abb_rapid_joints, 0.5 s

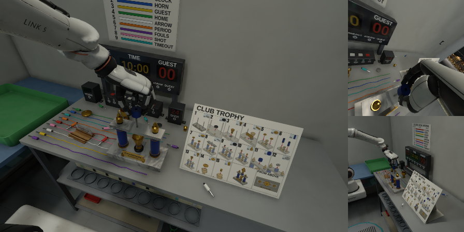R joints -13 -6 122 -59 63 70, 537 1 260, -1 0 -100, 63 -78 -1, 30, tips 21 40 176, 33 92 178, 8 90 177, -15 61 79, -31 60 72. Torso joints 574. Base. Camera 92 -240 634, 77 16 -62, 26 -96 8
MoveAbsJ [-13.4,-5.8,122.3,-58.9,63.3,69.6], vmax, fine, tool0;
g_MoveTo 29.9;
Set_thumb [21.2,39.6,176.3];
Set_index [33.4,91.6,178.0];
Set_middle [8.4,90.1,177.2];
Set_ring [-14.6,60.6,79.4];
Set_little [-31.4,59.8,72.0];
Set_torso [573.6];
Set_base [0.0,0.0,0.0];

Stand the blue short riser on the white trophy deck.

MoveAbsJ [-13.6,-5.2,124.2,-59.8,60.4,73.1], vmax, fine, tool0;
g_MoveTo 15.5;
Set_thumb [23.1,64.4,169.3];
Set_index [31.5,78.5,174.3];
Set_middle [7.8,79.6,172.8];
Set_ring [-14.9,60.9,79.3];
Set_little [-30.9,59.8,71.8];
